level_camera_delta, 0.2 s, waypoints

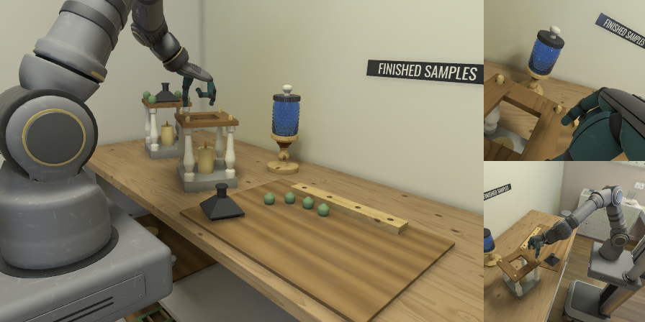R -106 135 925, -3 95 31, 99 -3 16, 37, tips 13 4 106, 13 69 105, 5 37 62. Base. Camera 1199, 1 30 95, 100 -2 0

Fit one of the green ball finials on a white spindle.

R556519454502521501496t500504498i500498500m500500500 B500500500
